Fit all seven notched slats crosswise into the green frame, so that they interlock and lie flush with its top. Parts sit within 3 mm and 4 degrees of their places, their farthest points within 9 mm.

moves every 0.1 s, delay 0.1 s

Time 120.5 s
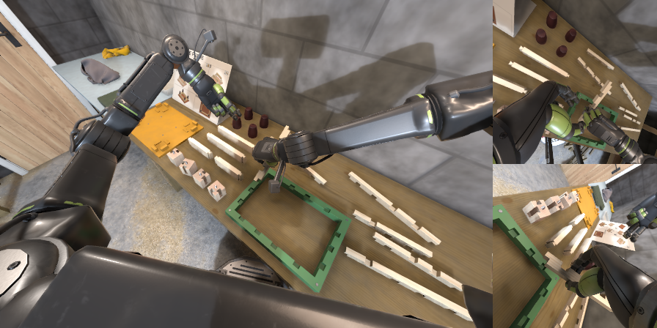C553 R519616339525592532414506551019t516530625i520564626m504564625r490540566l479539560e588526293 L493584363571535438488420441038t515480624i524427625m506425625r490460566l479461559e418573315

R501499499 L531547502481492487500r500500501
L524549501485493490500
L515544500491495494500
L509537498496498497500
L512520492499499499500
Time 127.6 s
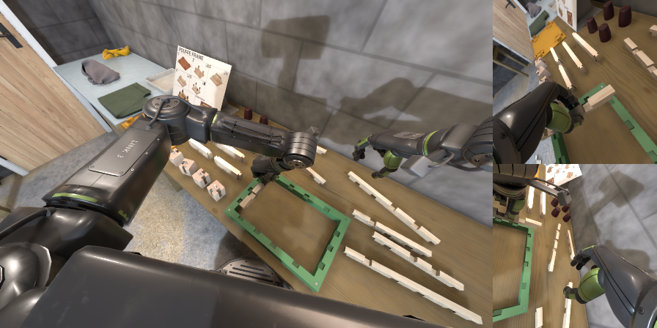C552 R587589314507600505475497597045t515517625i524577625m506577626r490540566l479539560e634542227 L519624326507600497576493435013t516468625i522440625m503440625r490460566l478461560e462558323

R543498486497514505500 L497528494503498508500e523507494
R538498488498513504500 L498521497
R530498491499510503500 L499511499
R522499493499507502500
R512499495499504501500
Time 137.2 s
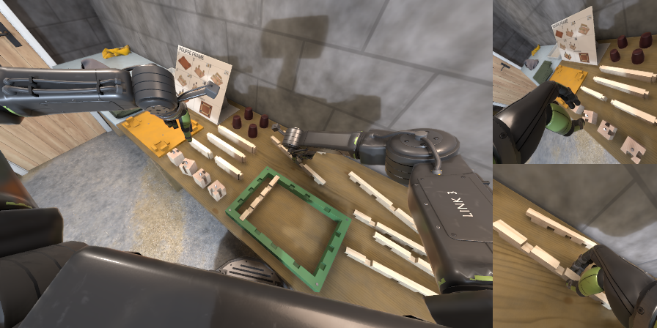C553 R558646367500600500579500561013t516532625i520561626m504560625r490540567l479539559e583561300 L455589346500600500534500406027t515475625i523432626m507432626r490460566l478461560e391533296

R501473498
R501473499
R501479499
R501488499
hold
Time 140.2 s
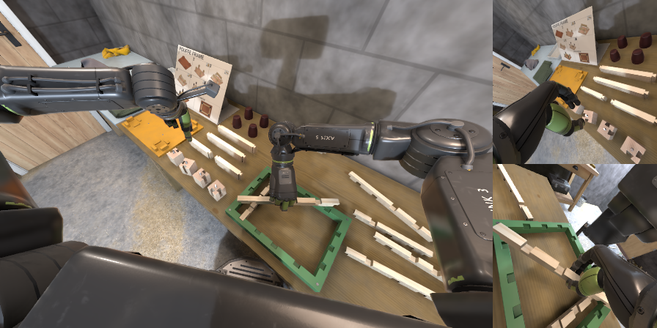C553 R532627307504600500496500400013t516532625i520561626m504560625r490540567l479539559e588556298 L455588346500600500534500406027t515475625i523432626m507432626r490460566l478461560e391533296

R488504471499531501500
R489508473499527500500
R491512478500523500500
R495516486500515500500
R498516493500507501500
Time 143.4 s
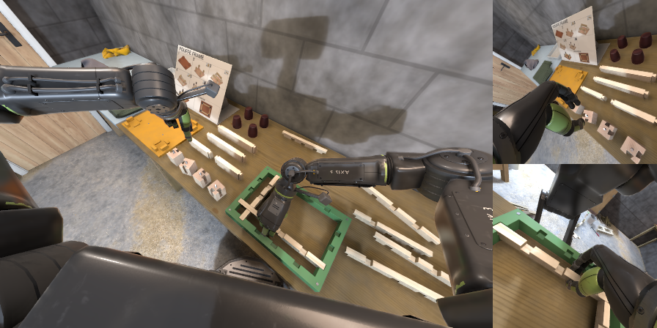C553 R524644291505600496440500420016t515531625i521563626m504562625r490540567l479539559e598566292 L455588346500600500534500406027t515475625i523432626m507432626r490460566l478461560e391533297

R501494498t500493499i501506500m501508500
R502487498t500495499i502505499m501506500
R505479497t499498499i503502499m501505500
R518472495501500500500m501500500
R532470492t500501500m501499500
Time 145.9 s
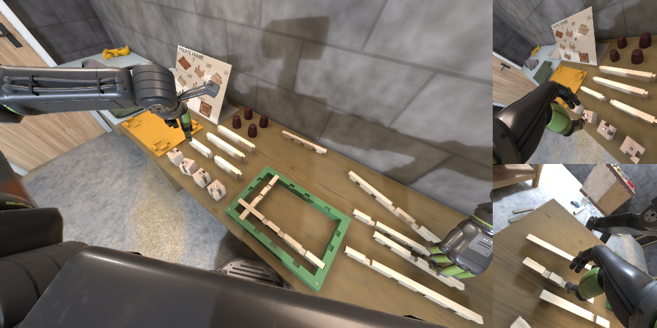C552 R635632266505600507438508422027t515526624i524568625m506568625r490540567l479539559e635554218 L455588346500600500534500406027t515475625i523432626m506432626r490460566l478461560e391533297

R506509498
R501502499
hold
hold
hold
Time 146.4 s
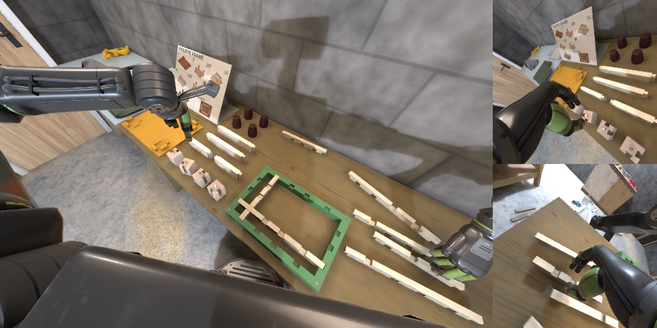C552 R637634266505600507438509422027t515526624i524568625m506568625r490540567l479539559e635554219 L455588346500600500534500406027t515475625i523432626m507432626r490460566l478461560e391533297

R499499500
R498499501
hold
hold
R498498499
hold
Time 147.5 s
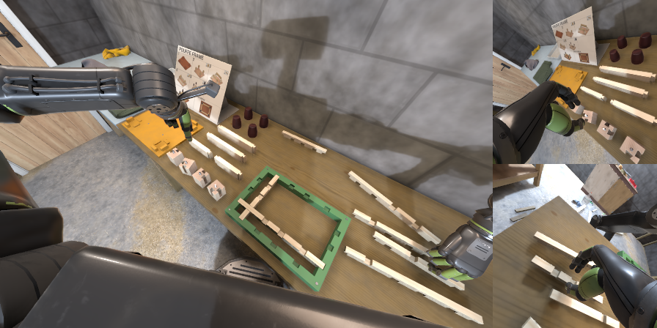C552 R636637266505600507438509422027t515526624i524568625m506568625r490540567l479539559e635555220 L455588346500600500534500406027t515475625i523432626m507432626r490460566l478461560e391533297

R498512498e501499506
R499511498e501499507
R499510499e501500507
R499509500
R499506500
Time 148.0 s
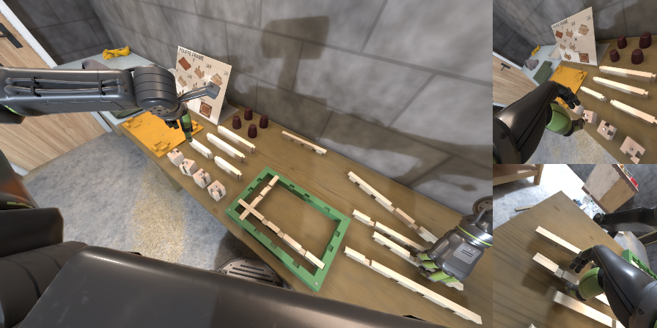C552 R636644265505600507438508422027t515526624i524568625m506568625r490540567l479539559e635556223 L455589346500600500534500406027t515475625i523432626m507432626r490460566l478461560e391533297

R499505499
hold
hold
hold
Rt501510500i497493500m498493500
hold
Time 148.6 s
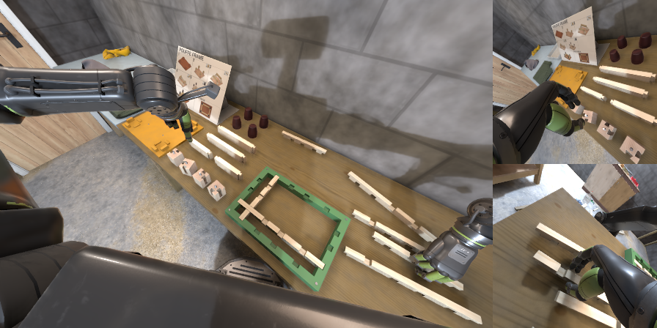C552 R636647265505600507438509422027t515526624i524568625m506568625r490540567l479539559e635556224 L455589346500600500534500406027t515475625i523432626m506432626r490460566l478461560e391533297

hold
hold
Rt500506499i500496499m500496499
Rt500509499i500494499m500495499
R499499499500501500500t500511498i500492499m500494499
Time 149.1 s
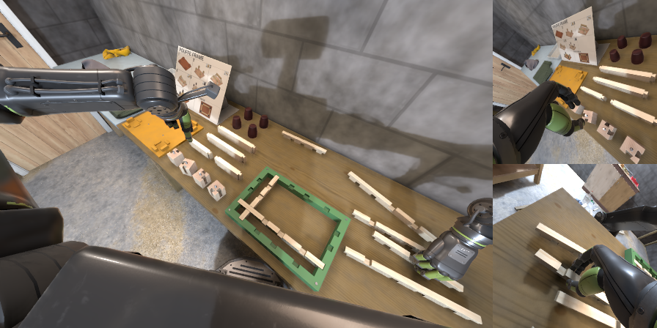C552 R636646265505600507438509422015t516532625i521563626m504562626r490540567l479539559e635556224 L455589346500600500534500406027t515475625i523432626m507432626r490460566l478461560e391533297

Rt500514496i500491498m500493498
Rt500516495
Ri500492497m500494497
hold
hold
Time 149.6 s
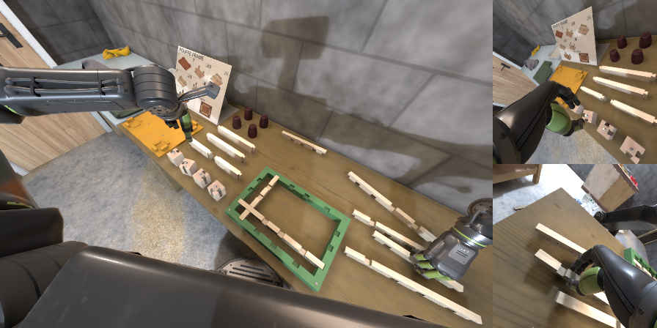C552 R636646265505600507438508422013t516533625i522561626m504561626r490540567l479539559e635556224 L455589346500600500534500406027t515475625i523432626m507432626r490460566l478461560e391533297

hold
R499494499
R499487499
R499479499
R499473499
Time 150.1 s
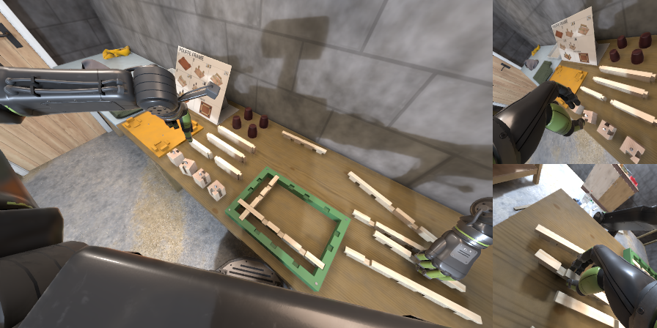C552 R636643265505600507438509422013t516533625i522561626m504561626r490540567l479539559e635555221 L455589346500600500534500406027t515475625i523432626m507432626r490460566l478461560e391533297

R499474499
R499479499
R500488500
hold
hold
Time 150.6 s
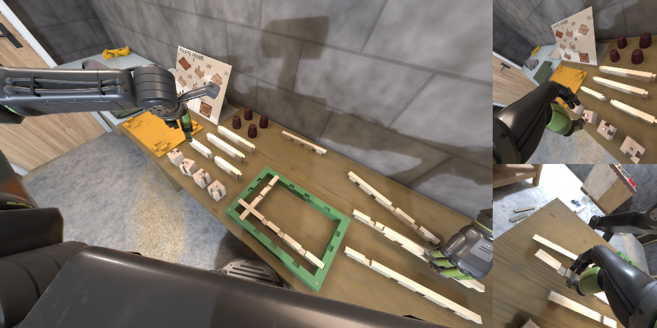C552 R636634265505600507438509422013t516533625i522561626m504561626r490540567l479539559e635554218 L455589346500600500534500406027t515475625i523432626m507432626r490460566l478461560e391533297

hold
R491491502500496500500
R482484506500492500500
R470484513500487500500
R460490518500483500500
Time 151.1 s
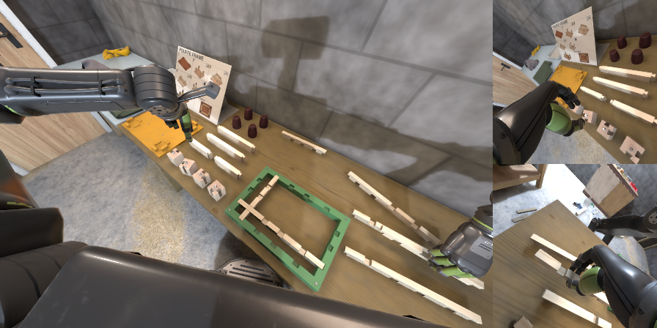C552 R631630267505600507444508417013t516533625i522561626m504561626r490540567l479539559e635554220 L455589346500600500534500406027t515475625i523432626m507432626r490460566l478461560e391533297

R453494522500480500500
R452497522500479500500e500496538 Le501500500
R451498522500479501500
R452498522500479501500
R451499521500479501500
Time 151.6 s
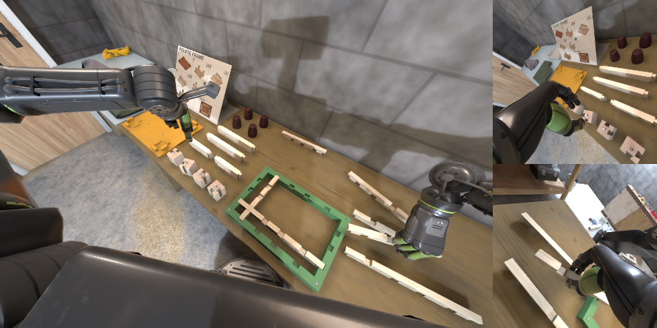C552 R606628279501600508479508403013t516533625i522561626m504561626r490540567l479539559e634552240 L455589346500600500534500406027t515475625i523432626m507432626r490460566l478461560e391533297

R451499521500479500500
R451499522500479500500e482499555
R452499522500479501500e475498556
R452499522500479501500
R452499522500479501500
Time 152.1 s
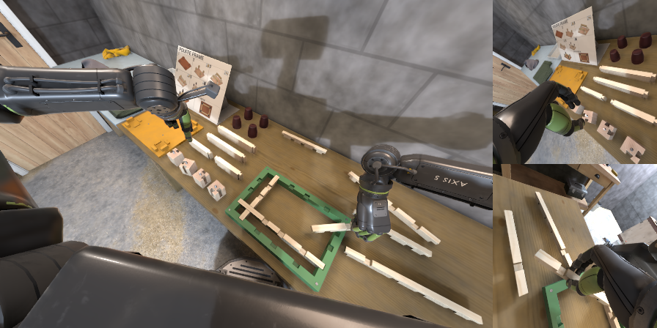C552 R580628291498600507518507402013t516533625i522561626m504561626r490540567l479539559e623552269 L455589346500600500534500406027t515475625i523432626m507432626r490460566l478461560e391533297

R452499522500479500500
R452498522500479500500
R452499522500478500500
R452499522500478501500e452499537
R453500521500479501500
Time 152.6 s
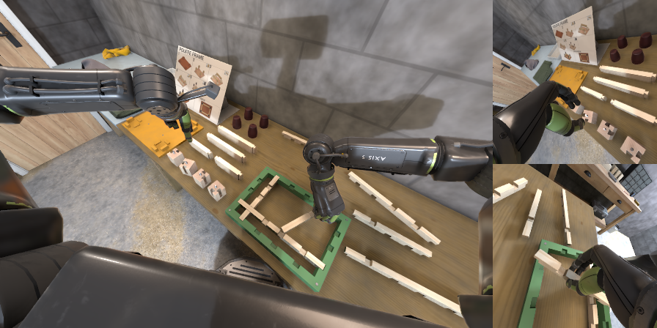C553 R554628303496600505555507417013t516533625i522561626m504561626r490540567l479539559e599554292 L455589346500600500534500406027t515475625i523432626m507432626r490460566l478461560e391533297

R455502520500480500500
R461506518501483500500
R469510514501486500500
R481513509500491501500
R492513504500495501500
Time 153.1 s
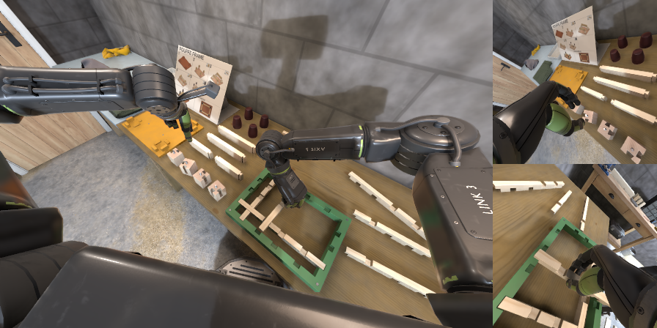C553 R533631312494600503578506438013t516533625i522561626m504561626r490540567l479539559e579557302 L455589346500600500534500406027t515475625i523432626m507432626r490460566l478461560e392533297

R498509501
hold
hold
hold
hold
hold
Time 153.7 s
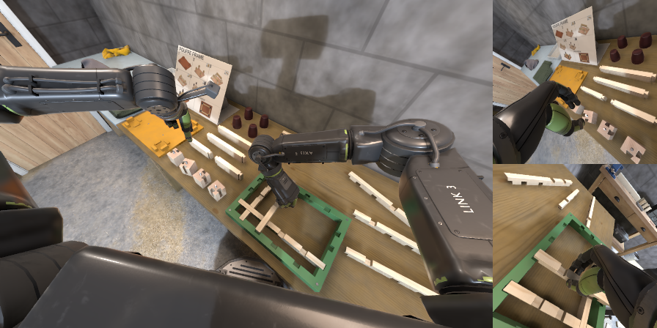C553 R532635313493600503580507440013t516533625i522561626m504561626r490540567l479539559e577558302 L455589346500600500534500406027t515475625i523432626m506432626r490460566l478461560e392533297

R503499498
hold
hold
R501499499
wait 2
R501501499501501500500
R501503499
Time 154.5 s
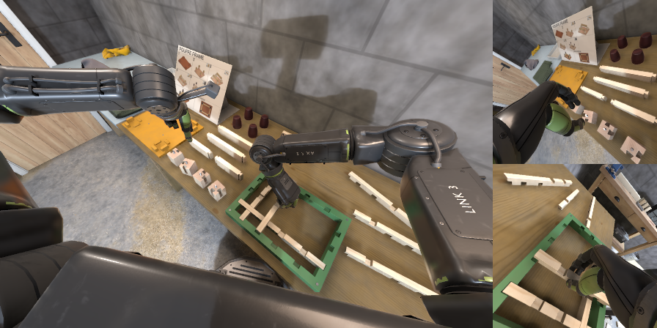C553 R533635313494600503580507440013t516533625i522561626m504561626r490540567l479539559e578558302 L455589346500600500534500406027t515475625i523432626m506432626r490460566l478461560e392533297

R501504499501501500500
R501504499500501501500
R501504499500501501500
R501504499
R500505499
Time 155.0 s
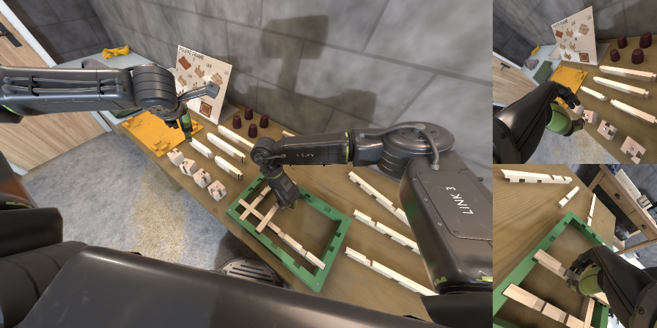C553 R533637313493600504578508438013t516533625i522561626m504561626r490540567l479539559e578560302 L455589346500600500534500406027t515475625i523432626m506432626r490460566l478461560e392533297

R500506499
R501507499
R501506499
R501506499
R501506499
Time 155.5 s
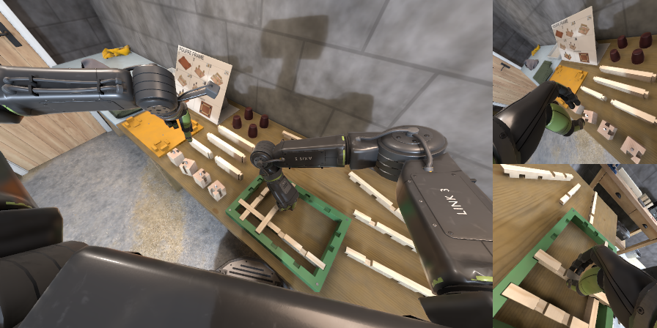C553 R533641313493600504578508438013t516533625i522561626m504561626r490540567l479539559e577562302 L455589346500600500534500406027t515475625i523432626m507432626r490460566l478461560e392533297

R501506499
R500506499
R500504499
hold
hold
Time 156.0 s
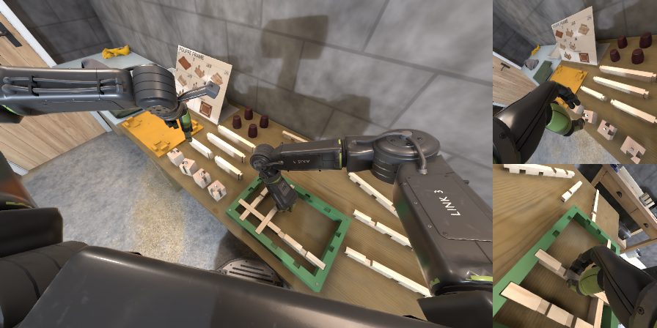C553 R533644314493600504578508438013t516533625i522561626m504561626r490540567l479539559e577564302 L455589346500600500534500406027t515475625i523432626m507432626r490460566l478461560e392533297

R501500499t499502499i499500500m501500500
R501499499t500501500i499500500m500499500
Rt500498500i500502500m500502500
R501498499t500497500i500503500m499503500
R501497498t500491499i501507499m500508499
R501495498t500487499i501512500m501513500
R502487499t500490499i502508500m502508500
R505478499500499500500t500495499m502504500
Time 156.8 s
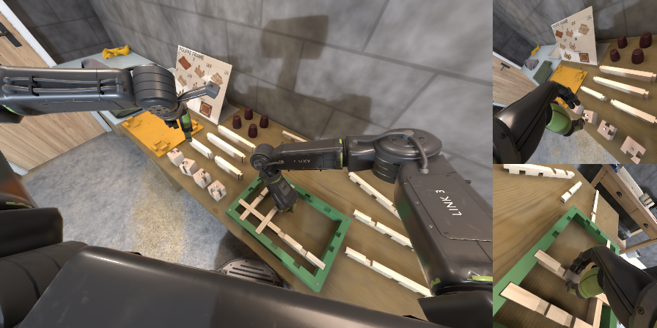C553 R533642313493600504578508438035t515522625i522571626m504572626r490540567l479539559e578562301 L455589346500600500534500406027t515475625i523432626m507432626r490460566l478461560e392533297

R518472500500494500500
R533470500500488499500t500501500m501500500e524468494
R546476501500484499500e530464489
R552484501499482499500e534470484
R554491501499481498500
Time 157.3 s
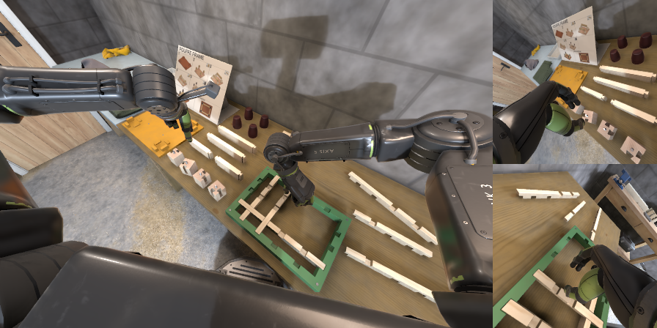C553 R548630314493600503589507454038t515520624i523573626m506573626r490540567l479539559e592548297 L455589346500600500534500406027t515475625i523432626m507432626r490460566l478461560e392533297

R553494501500481498500
R553496501500481498500
R554498500500481498500e538496470
R554499500500481498500
R553499501500481499500
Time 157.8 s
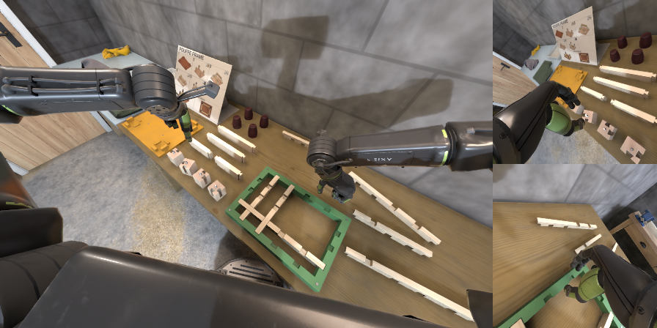C553 R577628315495600500599505488038t515520624i523573626m506573626r490540567l479539559e612543282 L455589346500600500534500406027t515475625i523432626m507432626r490460566l478461560e391533297

R553500501500480499500e533501460
R552499501500480498500e534512454
R553499500501481498500e533516448
R553499500501481498500e528513447
R553499501501481498500
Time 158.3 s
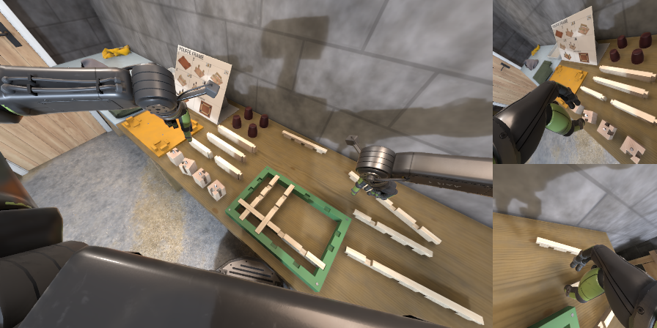C553 R602627316497600499598503520038t515520624i523573626m506573626r490540567l479539559e627545262 L455588346500600500534500406027t515475625i523432626m506432626r490460566l478461560e391533297

R552501501501481498500
R548504501501483499500e512511458
R542507501501485499500
R530512501501489499500
R517514500501493499500
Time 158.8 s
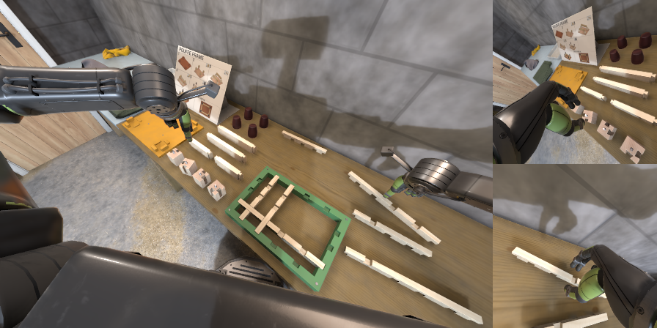C552 R630630318499600500585501553038t515520624i523573626m506573626r490540567l479539559e634551238 L455589346500600500534500406027t515475625i523432626m506432626r490460566l478461560e391533297

R507509500
hold
hold
R499499499500500500500
R499499499
R499500499
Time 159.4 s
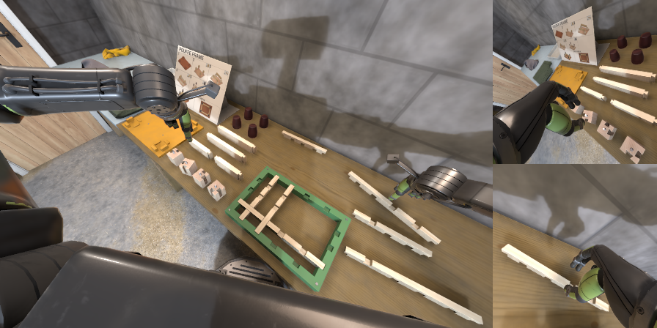C552 R634634318500600500583500556038t515520624i523573626m506573626r490540567l479539559e635552238 L455589346500600500534500406027t515475625i523432626m506432626r490460566l478461560e391533297

R498504499
R498510500
R498516500
R498519500
R499519499
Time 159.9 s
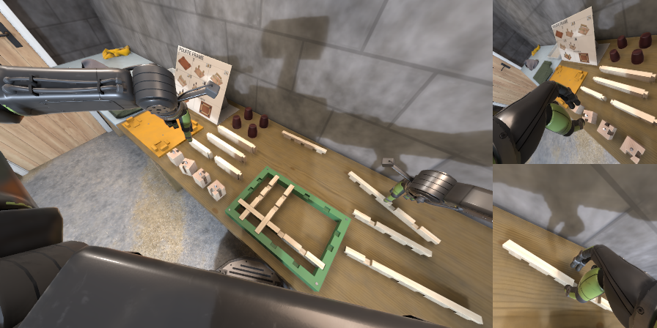C552 R633641318500600500583500556038t515520624i523573626m506573626r490540567l479539559e634554241 L455589346500600500534500406027t515475625i523432626m507432626r490460566l478461560e391533297

R498517499
R499512499
R499507499
R499503499e500504499
hold
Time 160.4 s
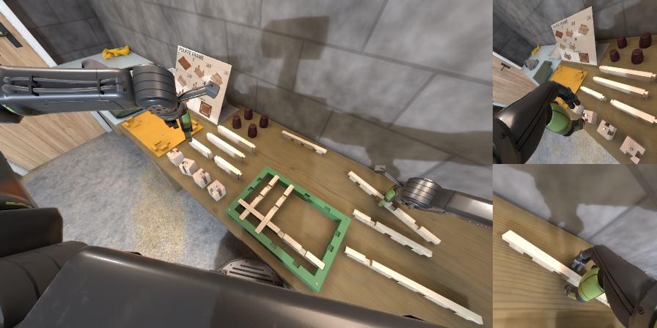C552 R633647318500600500583500556038t515520624i523573626m506573626r490540567l479539559e633556243 L455589346500600500534500406027t515475625i523432626m507432626r490460566l478461560e391533297

hold
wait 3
R499498500
R498498500
hold
hold
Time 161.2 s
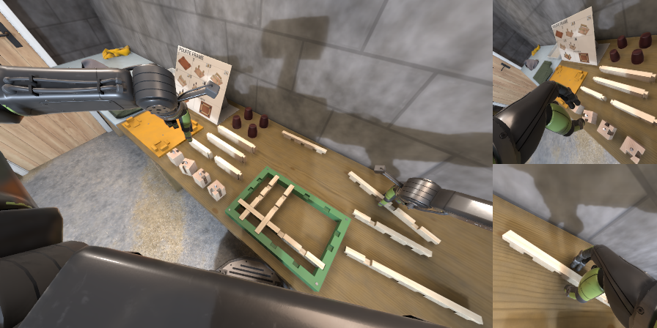C552 R632647318500600500583500556038t515520624i523573626m506573626r490540567l479539559e633556243 L455589346500600500534500406027t515475625i523432626m507432626r490460566l478461560e391533297

hold
Rt501515500i498492500m498491500
hold
Ri498491500m498490500
Ri499493500m500494500
Rm500495500
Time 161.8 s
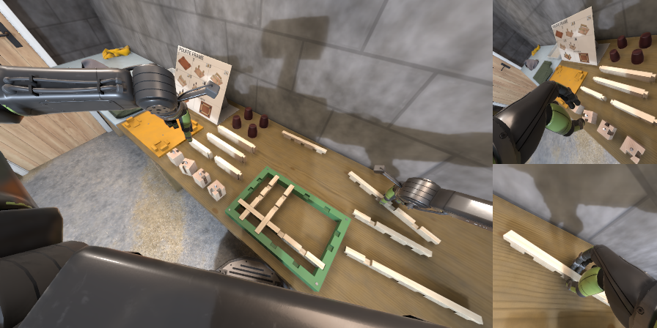C552 R632647318500600500583500556017t516533625i521566626m504565626r490540567l479539559e633556243 L455589346500600500534500406027t515475625i523432626m507432626r490460566l478461560e391533297

Rt500504500i500494499m500493499
Rt500507498i500493497m500492497
Rt500510497i500493497m500491496
Rt500513496i500493497m500492495
Rt500516495m501494496
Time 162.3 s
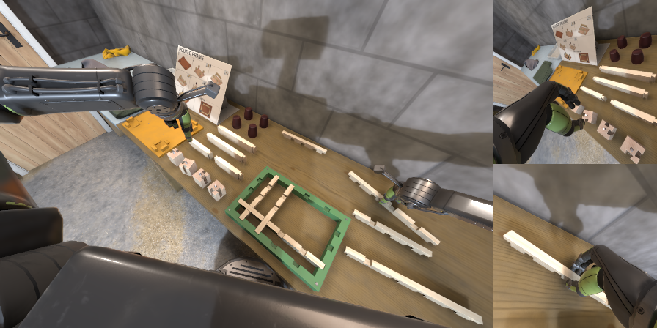C552 R632647318500600500583500556014t516531625i521561625m504560625r490540567l479539559e633556243 L455589346500600500534500406027t515475625i523432626m506432626r490460566l478461560e391533297

Rt500518494m501495496
hold
hold
R499493499
R499487499
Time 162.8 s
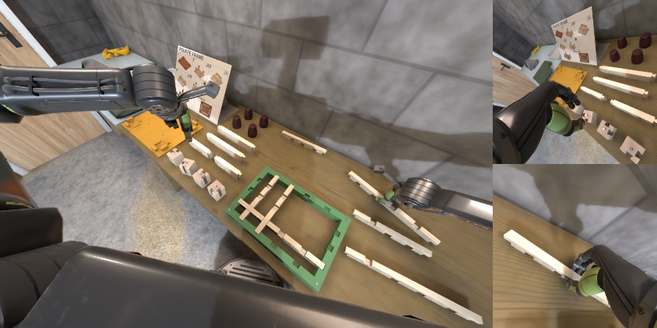C552 R632647318500600500583500556013t516533625i522562625m504561624r490540567l479539559e634556243 L455589346500600500534500406027t515475625i523432626m506432626r490460566l478461560e391533297

R499479499
R500473499
R500473500
R499479499
R499488499
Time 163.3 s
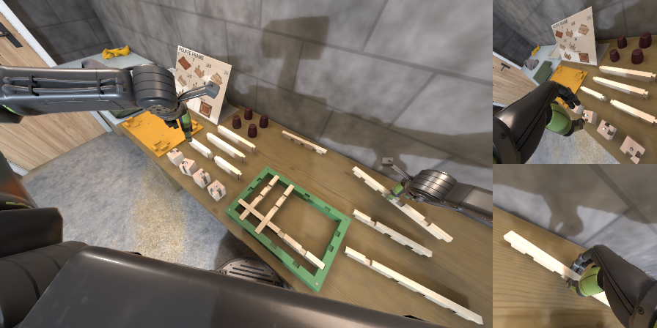C552 R632637318500600500583500556013t516533625i522562625m504561624r490540567l479539559e634554238 L455589346500600500534500406027t515475625i523432626m507432626r490460566l478461560e391533297

hold
hold
hold
hold
hold
R492490498
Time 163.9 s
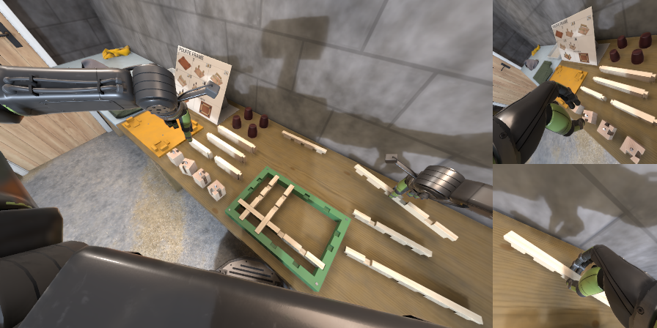C552 R632634318500600500583500556013t516533625i522562625m504561624r490540567l479539559e635553237 L455589346500600500534500406027t515475625i523432626m507432626r490460566l478461560e391533297

R483483497500499500500
R469483495500497500500
R458488494500496501500
R451493493500495501500
R448497492499495501500e498498520
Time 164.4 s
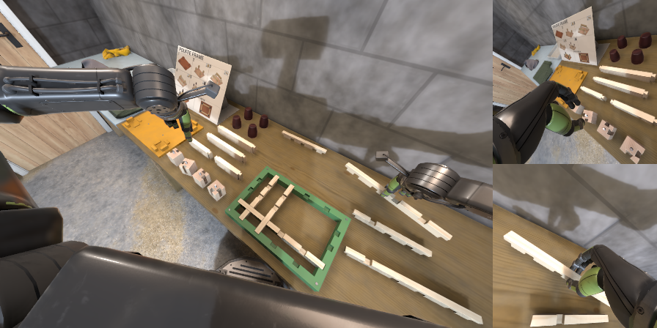C552 R615628316499600500580501561013t516533625i522562625m504561624r490540567l479539559e634553239 L455589346500600500534500406027t515475625i523432626m507432626r490460566l478461560e391533297

R447498492500495501500e495498526
R447499492500495501500e493500530
R447500491499495501500e490502534
R447499492499496501500e487502538
R448498492500496501500e484503540
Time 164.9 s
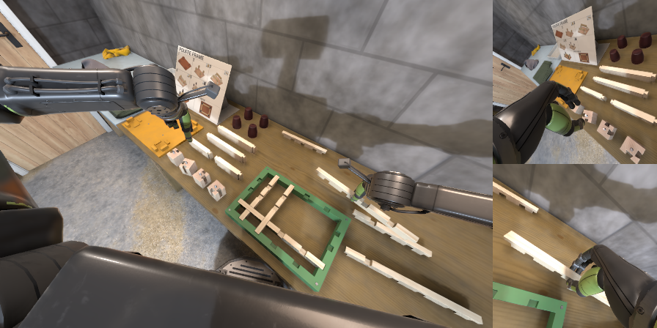C552 R587628311498600499574502567013t516533625i522562625m504561624r490540567l479539559e630553255 L455589346500600500534500406027t515475625i523432626m507432626r490460566l478461560e391533297

R448499492500495501500e480504542
R448499492499495501500
R448499492499495501500
R448499492500495501500
R448500492500495501500
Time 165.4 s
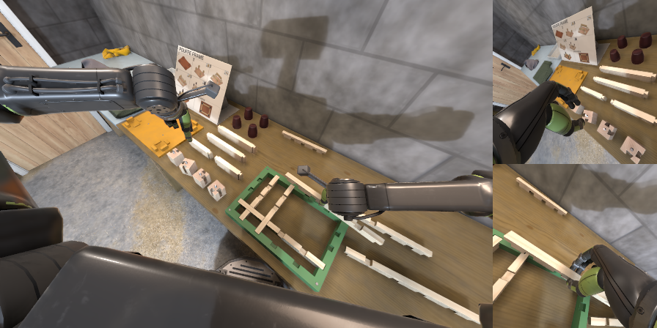C552 R559627307496600499568503574013t516533625i522562625m504561624r490540567l479539559e616556278 L455589346500600500534500406027t515475625i523432626m507432626r490460566l478461560e391533297

R449502491499495501500e456509540
R451504492499495501500e453500538
R459509494500496501500e457504529
R468513495500497501500e463505521
R481515496e474500514
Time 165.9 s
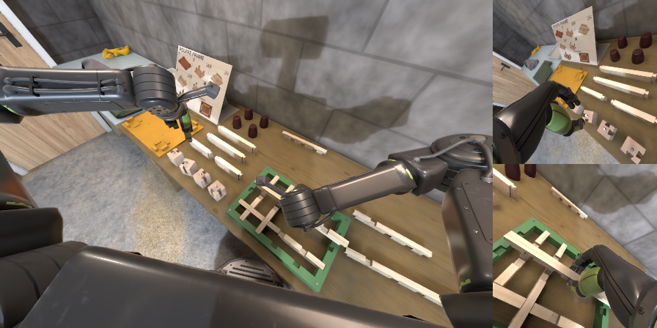C553 R537631304496600498562504578013t516533625i522562625m504561624r490540567l479539559e597559294 L455589346500600500534500406027t515475625i523432626m506432626r490460566l478461560e392533297

R492514498500499500500e486499508
R499508498
R501503498
hold
hold
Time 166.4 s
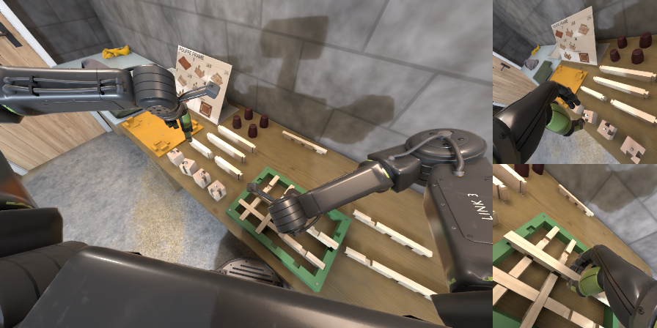C553 R533636303496600498561505579013t516533625i522562625m504561624r490540567l479539559e589560298 L455589346500600500534500406027t515475625i523432626m507432626r490460566l478461560e391533297

hold
hold
hold
R502499499
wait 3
R501502499501501500500
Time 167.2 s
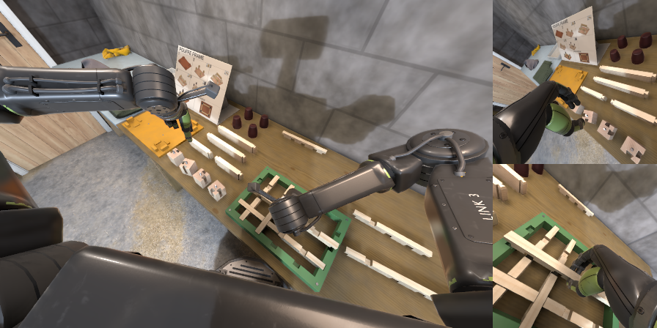C553 R534636303496600497561505579013t516533625i522562625m504561624r490540567l479539559e590560298 L455589346500600500534500406027t515475625i523432626m506432626r490460566l478461560e391533297

R501504499501502500500
R501506498
R501506499
R500506499
R500506499
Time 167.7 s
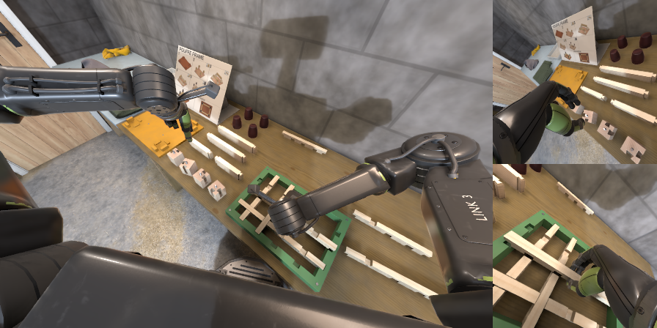C553 R534639303496600498562504578013t516533625i522562625m504561624r490540567l479539559e589562298 L455589346500600500534500406027t515475625i523432626m507432626r490460566l478461560e391533297

R501506499
R501506499
R501506499
R501506499
R500506498
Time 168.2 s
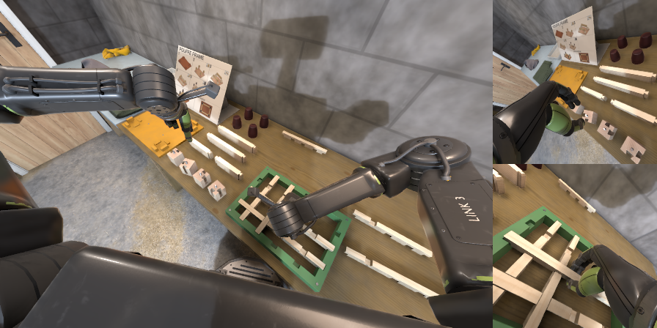C553 R534643303496600498563504578013t516533625i522561625m504561624r490540567l479539559e588564297 L455589346500600500534500406027t515475625i523432626m507432626r490460566l478461560e391533297

R500506499
hold
R501500499
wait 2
Rt499501500i500499500m500500501
R501499499t500501500i500499500m500499500
Rt500498500i500502500m500502500
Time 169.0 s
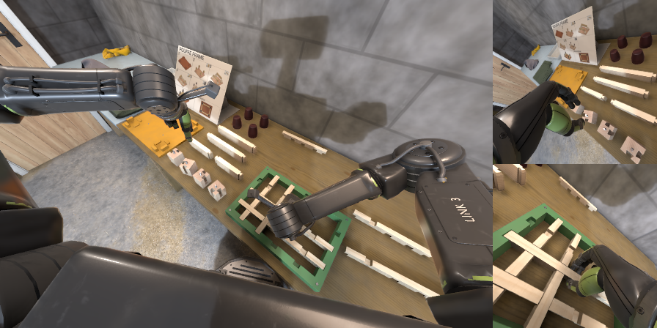C552 R534645303496600498563504578015t516532625i522562625m504562625r490540567l479539559e588566297 L455589346500600500534500406027t515475625i523432626m507432626r490460566l478461560e391533297

R500498499t500497500i500504500m500504500
R500497499t500488499i500511500m500512500
R501495499t500488499i501511500m501511500
R502487499t500491499i501507500m502506500
R505478500i502502500
R518472504t499500500
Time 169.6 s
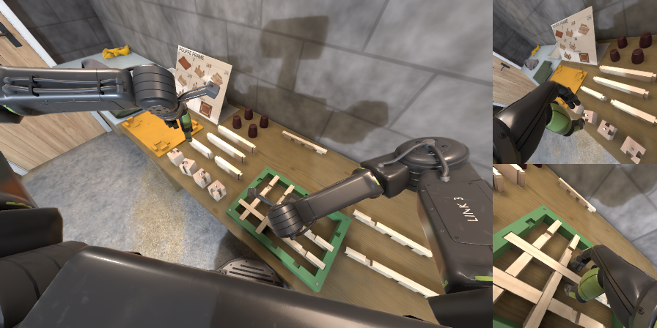C553 R534641303496600498562504578038t516520624i522574625m506573625r490540567l479539559e589562297 L455589346500600500534500406027t515475625i523432626m507432626r490460566l478461560e391533297

R532471509
R544476511
R551483510500499499500
R554489508
R554493505501499499500
